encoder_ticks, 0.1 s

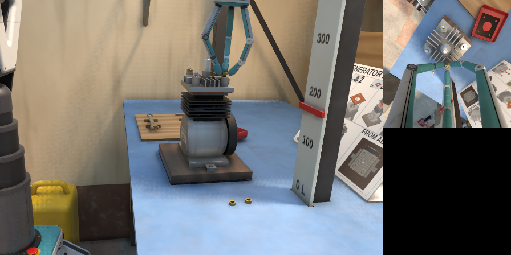R joints 100 42 -83 72 -88 102 -165, 626 -228 1017, -2 2 -100, 96 27 -1, 18, tips 0 -15 199, 14 7 200, -13 8 200. Torso joints 312. Camera 443 -1052 1121, 13 95 -29, 99 -12 5
3183,2523,1106,2869,1046,3213,171,18,0,-15,199,14,7,200,-13,8,200,312

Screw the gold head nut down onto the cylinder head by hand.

3176,2516,1108,2838,1062,3222,151,12,0,-10,199,9,5,200,-9,5,200,312
